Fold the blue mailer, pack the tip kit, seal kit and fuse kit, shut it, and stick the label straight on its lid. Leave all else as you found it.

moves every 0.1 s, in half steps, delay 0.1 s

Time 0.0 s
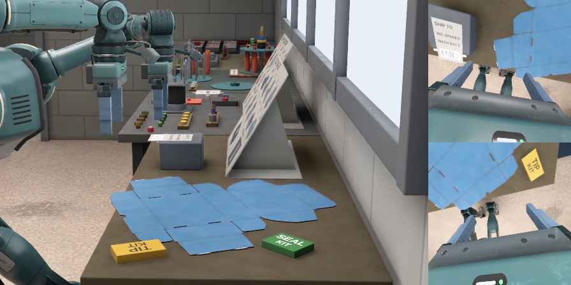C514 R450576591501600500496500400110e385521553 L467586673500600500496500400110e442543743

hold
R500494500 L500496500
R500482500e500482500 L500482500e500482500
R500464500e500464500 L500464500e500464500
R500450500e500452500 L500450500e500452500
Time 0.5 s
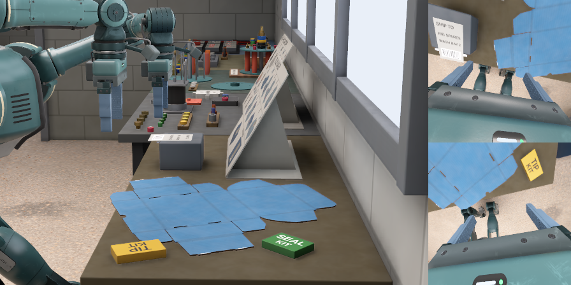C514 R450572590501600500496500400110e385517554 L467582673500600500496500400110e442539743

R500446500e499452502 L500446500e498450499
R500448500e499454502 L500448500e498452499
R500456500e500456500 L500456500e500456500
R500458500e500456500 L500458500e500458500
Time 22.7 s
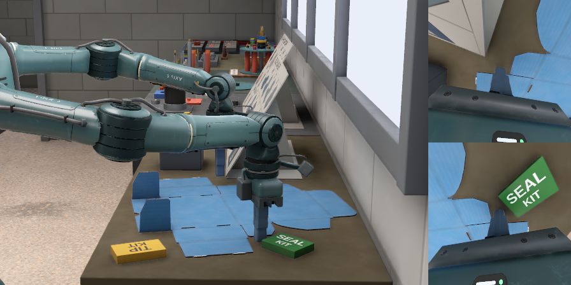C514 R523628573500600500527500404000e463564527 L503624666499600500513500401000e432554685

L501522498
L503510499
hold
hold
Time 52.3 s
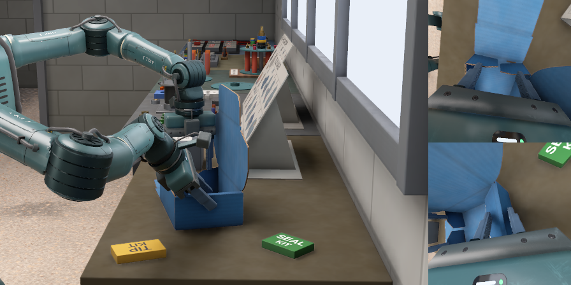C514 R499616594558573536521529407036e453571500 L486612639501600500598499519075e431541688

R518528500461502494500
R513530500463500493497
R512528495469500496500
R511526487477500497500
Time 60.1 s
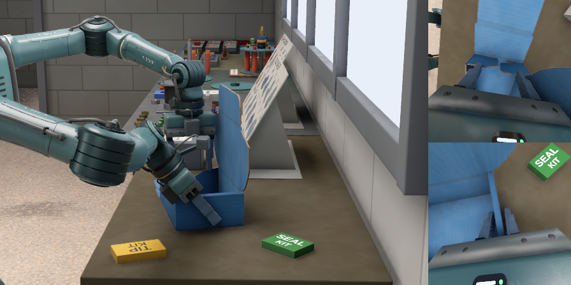C514 R501624590563577508523491403022e458570512 L486612638501600498598499519074e431541687

R514532489500504496500
R518520491503504495500
R521508493505502494495
R522504495505500494500
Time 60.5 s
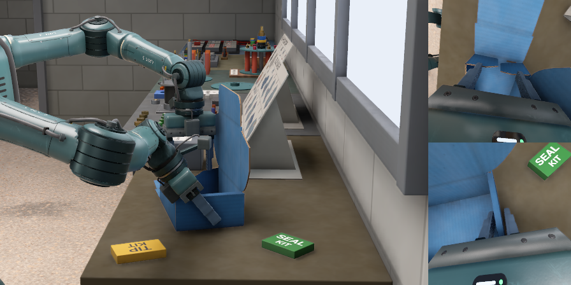C514 R501624591561578510523494403018e458570511 L486612638501600498598500520074e431541688

R521500493504502493497
hold
R514504494
hold
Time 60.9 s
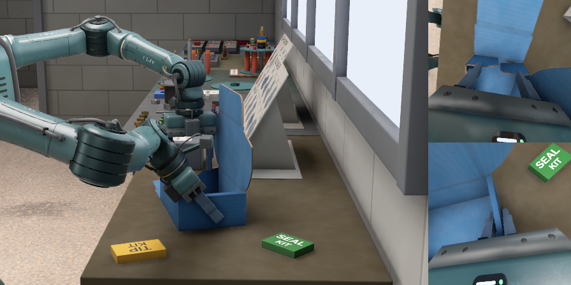C514 R502623591563577511523495403015e458570511 L486612638501600499598500520074e431541688

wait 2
R511510492
R511514492
R510522489
R510532489
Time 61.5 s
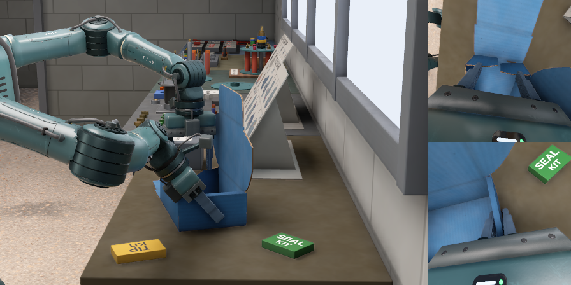C514 R503623591564576511523495403015e458570511 L486612638501600499598499520074e431541688

R509540487
R508550484
R509556482497500501500
R509558482
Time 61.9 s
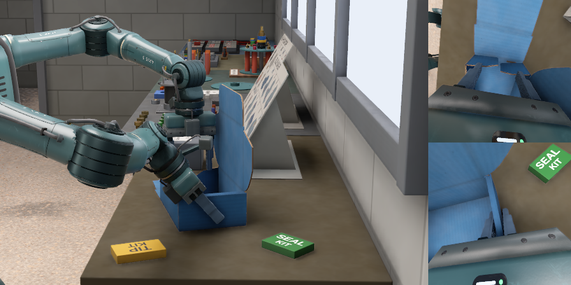C514 R503623591563576512523496403015e458570510 L486612638501600498598499520075e431541687

R509558482
R511558483
hold
hold
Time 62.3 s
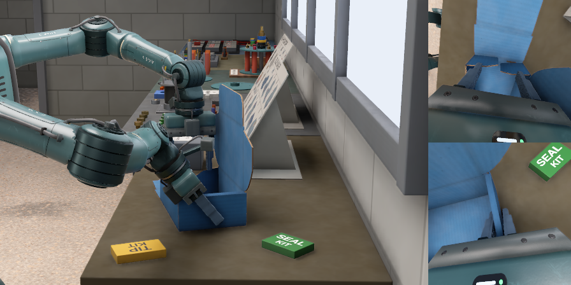C514 R502624591561578511523496403015e458570511 L486612638501600498598499520075e431541687

hold
R512556484
R512558486
R511558487
R510560489
hold
R510560489
hold
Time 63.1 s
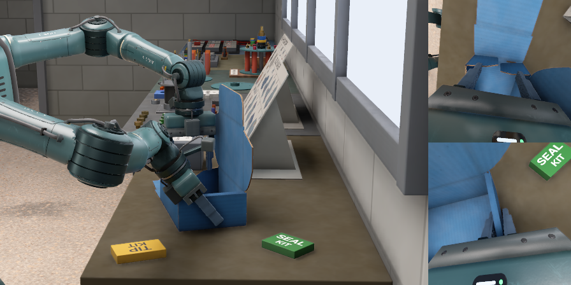C514 R502624591561579511523496403015e458570511 L486612638501600499598499520074e431541687

hold
R511560492
R511560492496500489500
R510560494493500488500
R509560495490502488500
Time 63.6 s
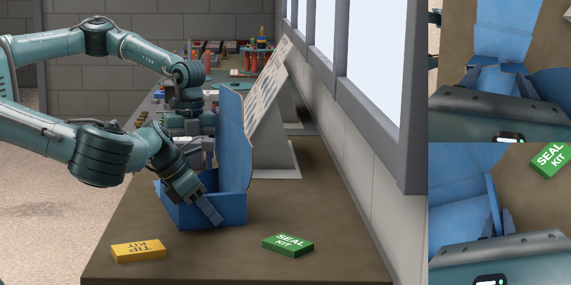C514 R502624591560579511523495403015e458570511 L486612638501600499598499520074e431541687

R508562497490502488500
R509562500
R509562500492504489500
hold
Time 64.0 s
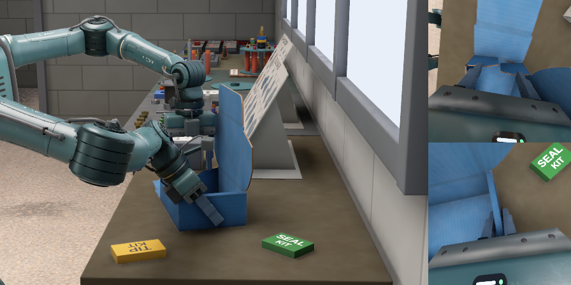C514 R502624591561579510525492404015e458570512 L486612638501600499598499520074e431541687

R507564499
hold
hold
R507508504499500502500 L507508504499500502500
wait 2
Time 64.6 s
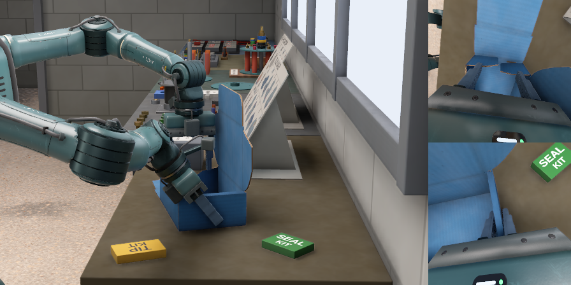C514 R502624591556582511528494404015e459569512 L487611639500600499598501521075e430541688

hold
L501510498
R504510497499502493506
R505508498497502492500 L501514498
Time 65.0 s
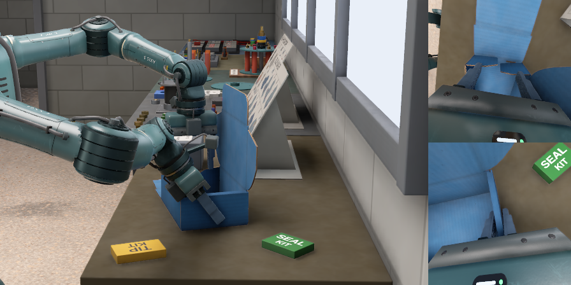C514 R503624592559580510527493404015e459569512 L487611639501600499598500521075e430541688

R510504498495502488500 L499516497
R515502501490500484500 L499520497
R521500502487500482500 L499522497
R522502504487500487500 L499524497
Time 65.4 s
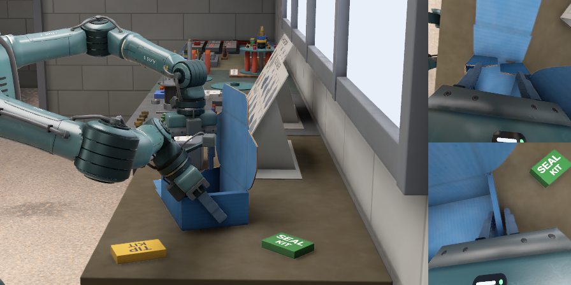C514 R505622591565576506526486404021e460569515 L487611639501600499598499521075e430541688

R521506502488500492495
hold
R509508500497502496495 L498524499
hold
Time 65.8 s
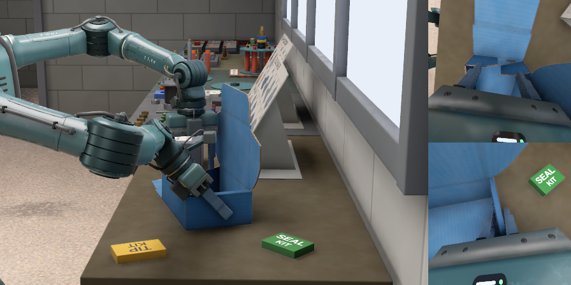C514 R507622592568573504526480406019e460568517 L487612639501600499598499521075e431541688

hold
R506508496
hold
hold
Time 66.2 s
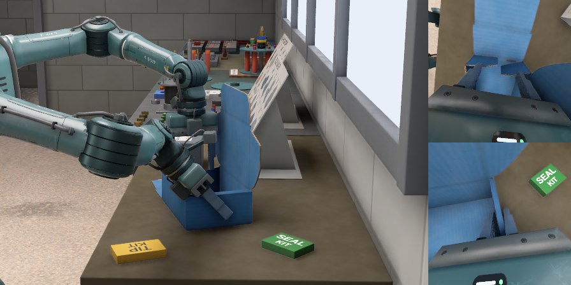C514 R507622592568574504527481406018e460568516 L487612639501600499598499521075e431541688

R506512496
R506516496
R506522496
R507530495
R505538494
R506546492
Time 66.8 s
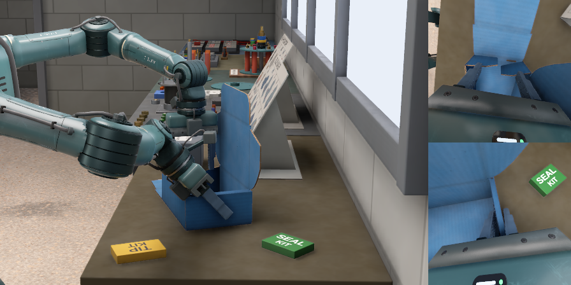C514 R507622592568574504527481406018e460568516 L487612639501600499598499521075e431541687

R506552492
R506558492
R506560492
R506562492
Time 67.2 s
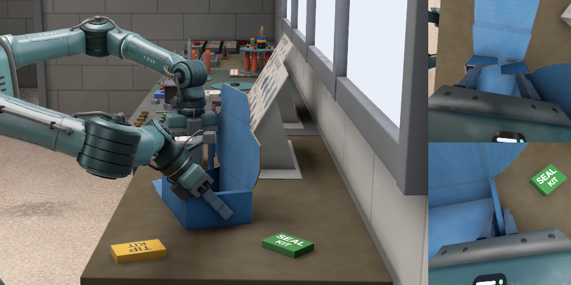C514 R507622592568573505527481406018e460568516 L487612639501600499598499521075e431541687

hold
hold
hold
R505562489
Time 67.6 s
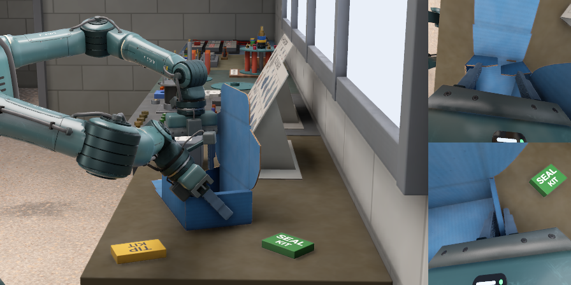C514 R507622592568573505527481406019e460569516 L487612639501600499598499521075e431541687

R504560487494504499510
R504558482495504497504
R504556479
R505548480
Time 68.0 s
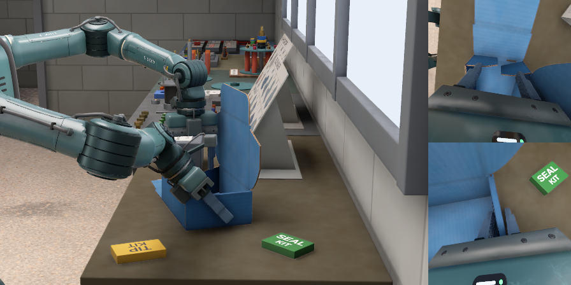C514 R507624592567574504527480406023e460569516 L487612639501600498598499521075e431541688

R505546480496504494500
R506546479
hold
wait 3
R506542483503502495500 L500516500503498504500
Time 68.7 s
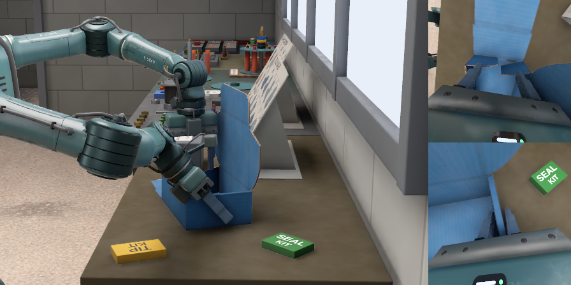C514 R507624592567574503526480406023e460569517 L487612639501600498598499521075e431541687

R507536486506502496500 L499508502503496504500
R506524492514500498500 L499492506504498502500
R507512499521498499500 L498478513502508501489
R507506504523496498500 L498472521502526501500
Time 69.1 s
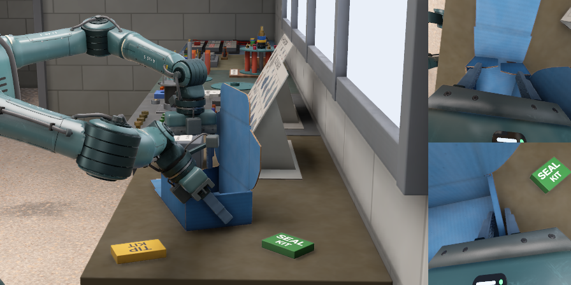C514 R507624592564576507527487405023e460569515 L486610640500600500598500522075e431540688

R505500507521496497495 L494480530501542503480
R504498504515498496500 L491494540500552500500
R504500502508498497495 L489504544500556500486
R502502501504500497495 L489508546500558500500
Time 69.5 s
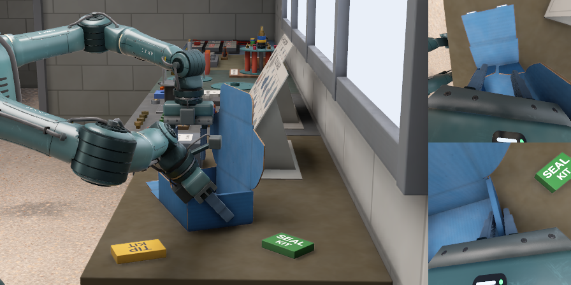C514 R507623593563575517529498404017e458569510 L485607647500600500600500491048e427539692

L489508546502558501486
R501504498501500498496 L486508547502560501500
L487508545500558500486
R497504496501500498497 L487508545499558502500e475502528
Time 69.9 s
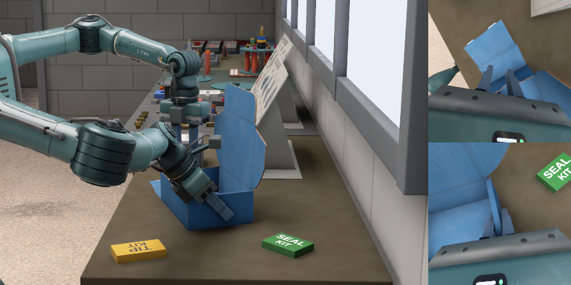C514 R508622593564575518529499404010e458569510 L482608657500600501584500446020e421541701

R496504496501502498500 L489508546500558500488e477498524
R492504489501504498497 L489508546500558500500
R486504484498508499500 L489510544500558500491
R482506482498510499500 L489518544502554501500
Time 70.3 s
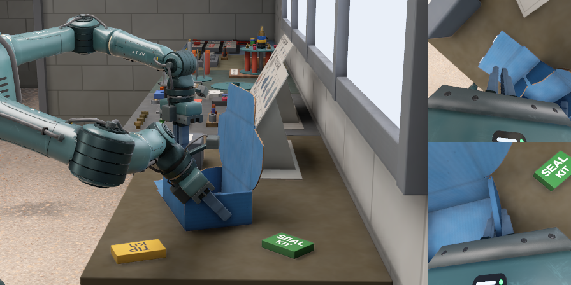C514 R506622591564575517526499403009e457569509 L480609667500600500555500416000e416541706

R480508481501510498500 L490526542502550501500
R484514483501508498500 L490536538500546500500
R489524486 L492546534500540500500
R494532490498502499500 L496556527500532500500
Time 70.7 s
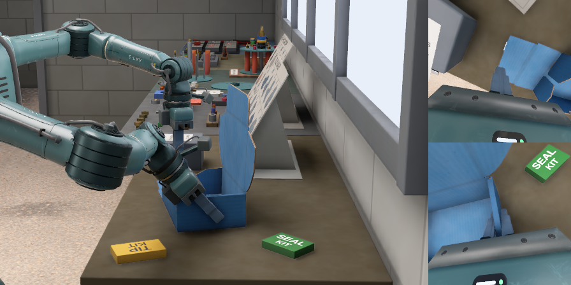C514 R503622589565575514521500402009e457570507 L477616675500600500525500403000e412545709

R495540491 L498560517500522500500
R495544491 L501558507502512501500
L502550501
R495546491 L504534497500502500500
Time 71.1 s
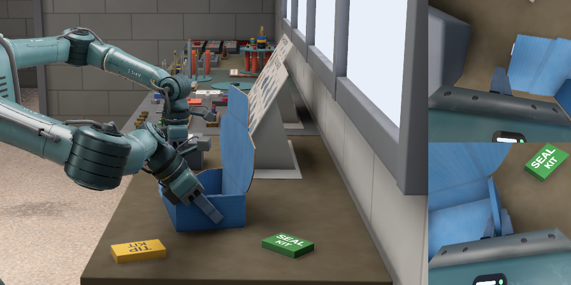C514 R503622589565575513521500402009e457570508 L477627677500600501514501401000e413550709

L504520497
L504518497
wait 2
L505518498
L508516497
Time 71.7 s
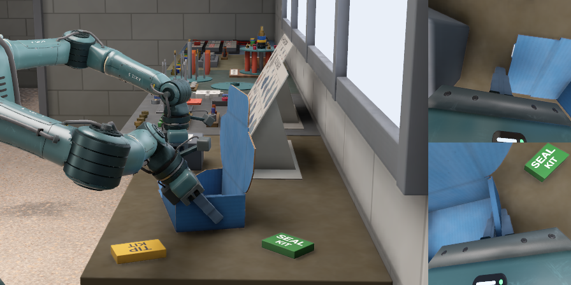C514 R502622589565575513521500402009e457570508 L477628677500600501514501401000e413551709

L513514495
L519512494500502500500
L523510489
L523510485
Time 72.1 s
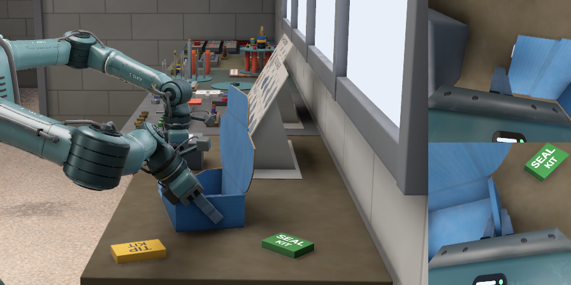C514 R502622589565575513521499402009e457570508 L477628677499600501513501401000e414551708

L517510484
L514510485
L511510487
hold
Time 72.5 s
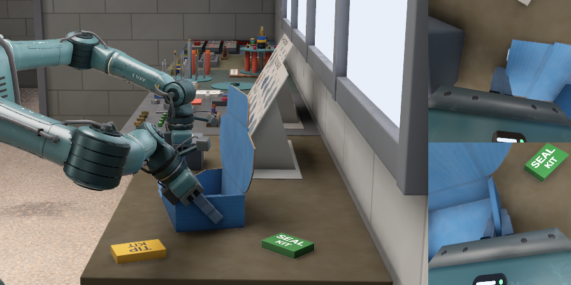C514 R502622589565575513521499402009e457570508 L480628675500600501513501401000e416551707

hold
L507508490499500493500
L507508490500500487500
L507504490499498479500
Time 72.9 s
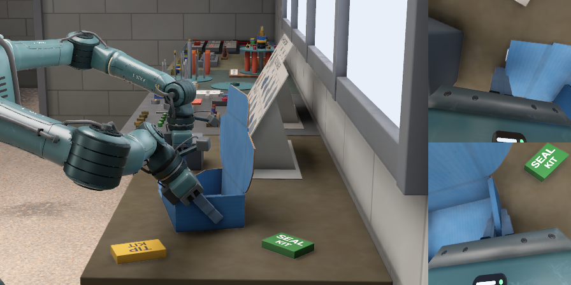C514 R502622589565575513521499402009e457570508 L480628675503600502513502401000e414551708

L506502487497496474500e473494522
L507498486491494473500e464496527
L506494483480492477500e462500528
L507486481471492481500
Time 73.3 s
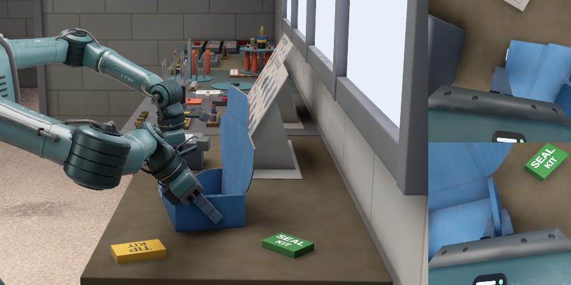C514 R502622589565575513521499402009e457570507 L480627675519598500516497401000e408550713

L507478477464494487500
L508470470464498491500
L511468465467500495500
R498546495 L512474457472502497500
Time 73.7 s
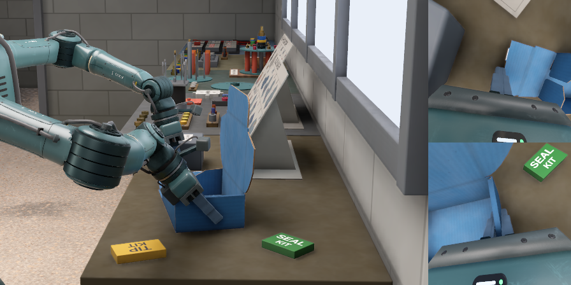C514 R502622588565575512520499402009e457570507 L480622673528594480519474405000e400551717

L511482450476502499500
L512494444476502499500
L513502451479500498500
L512516461481500497500
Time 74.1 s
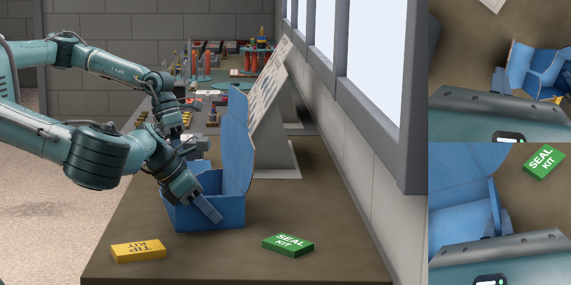C514 R502622588565575512520499402009e457570507 L482618664529589465518459411000e401553717

L509526473486500497500
L505538480
L503550486499502502500
L501548489504502504500
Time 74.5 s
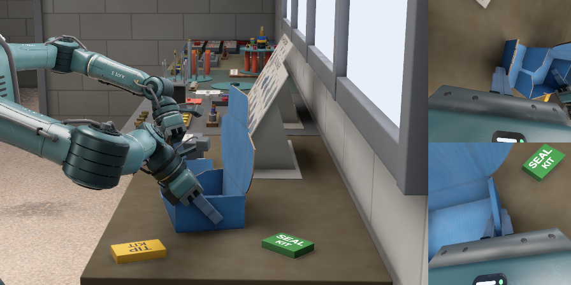C514 R502622588565575512520499402009e457570507 L482622660530585458517452414000e402557716

hold
L505494498
L504486496500500500510
L506478492501498498507
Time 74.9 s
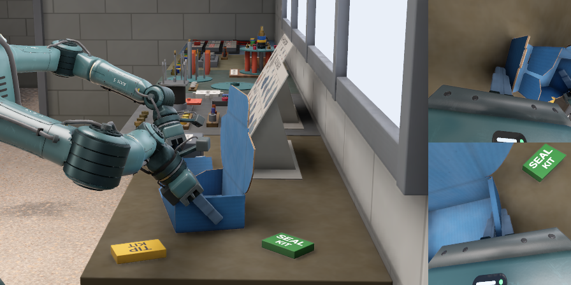C514 R502622588565575512520499402009e457570507 L483624659530586459517453413000e403557716

L506474487501498498509
L508470479500498496500
L510472476501496494515e505480498
L511474470501494489500
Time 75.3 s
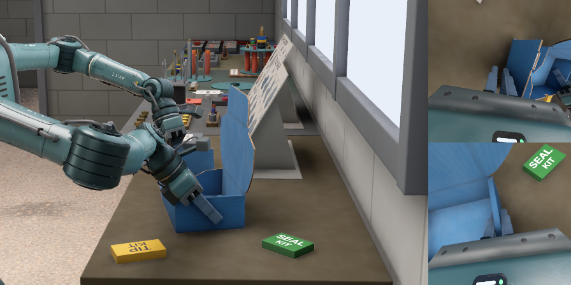C514 R502622588565575512520498402009e457570507 L483618657533586461517454413016e402553716

L512478463504492484515
L509486464503490481500
L509492464504490479508
L507498472504492484500
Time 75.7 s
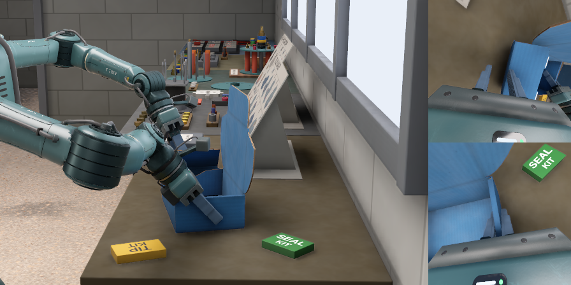C514 R502622588565575512520499402009e457570507 L484612651546582465517453413039e402551716

L505502480503494490500
hold
L503510495502500501500
hold
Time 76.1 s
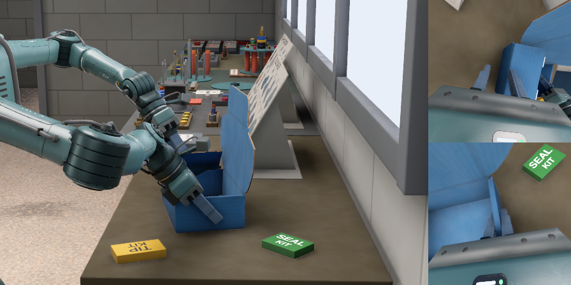C514 R502622588565575512520499402009e457570507 L485610648554578468517453414040e403551716

hold
L505508494500500500500
L510506485501500498506
L516504472501498494500
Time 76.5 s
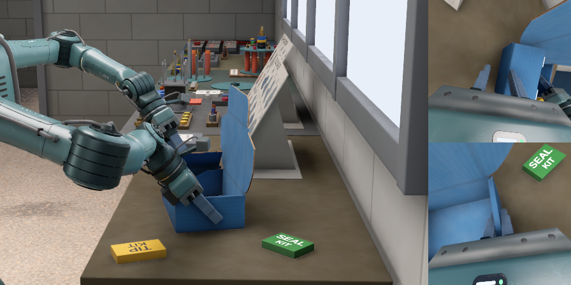C514 R502622588565575512520499402009e457570507 L485610647555578468517452414040e403552716

L520504463503496490500
L522508460504494488500
L523514458506494487500
L522524451508494488500e544524466
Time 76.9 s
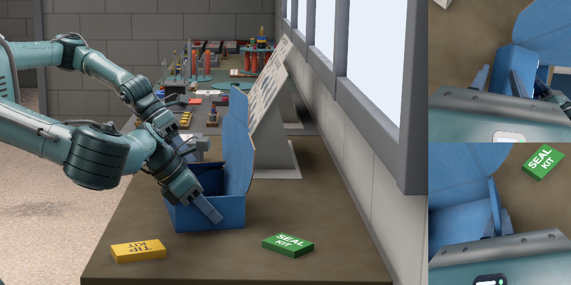C514 R502622588565575511519498402009e457570507 L488610642560575471517453413045e407553714

L522530451512496488496e545522464
L521538457519500494500
L523548467529502501495
L522558473534504508495
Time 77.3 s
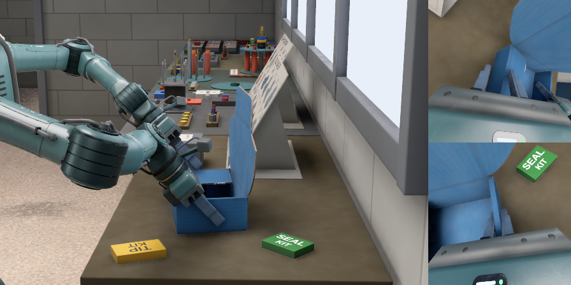C514 R503622585566575508515498401009e456570507 L491610639570570483518461410039e413556709

L521566499542498514495
L514572507543498517495
L515582510545498518500
L513586515547498519495
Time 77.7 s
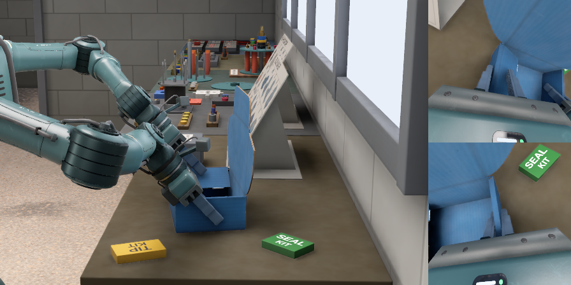C514 R503622587566575509515498401009e457570508 L494611634569572501517485403031e424553698

R510510503499500502500 L511510501495500502500
R511510496 L517474493475502492497
hold
R500510496496498498504
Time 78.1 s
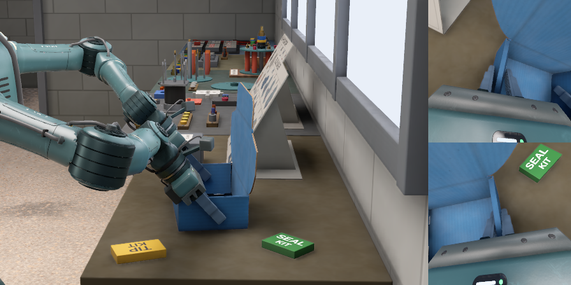C514 R504622587565575511515501401010e456570507 L496614636568573501517486403024e423554699

R502510496491500500500
hold
R498510499488502501500 L500496496496502498500
L500500496494504499500
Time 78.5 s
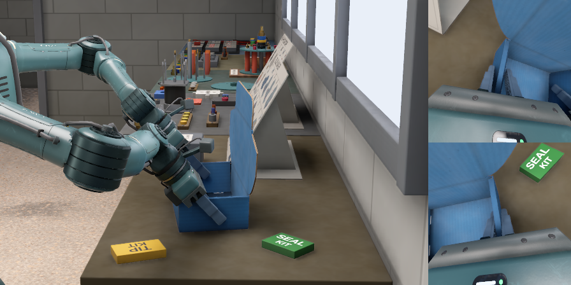C514 R504622587565575513516503401009e456570506 L495613635568573502517486402024e424553699

R498512499487504503500 L501506498494506499500
R500516500488504505500 L502506501494506499507
R498522499488504505500 L502506501496506498500
R497530496 L504506502502504501508
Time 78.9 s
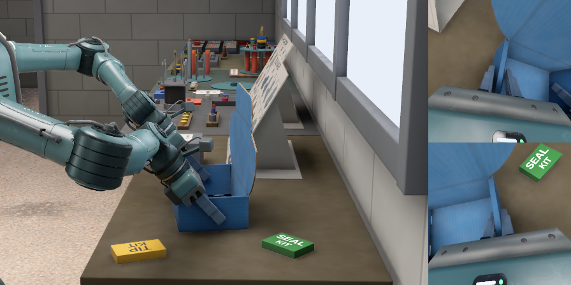C514 R504622588565575509515499401009e457570509 L496615635568573497514483403031e422555701

R498538495 L506510501507502504500
R497544492 L512518499513500504500
R497548492 L517524497517500506500
R497550492 L518524500519500507500
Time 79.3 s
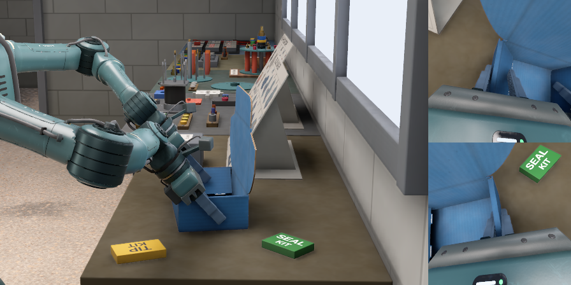C514 R504622588566575507514497401009e457570510 L497616635567574501513489401036e425554697

L518520504521500506500
L515514510524500505494
L514506516524500505500
L513500520522500504500
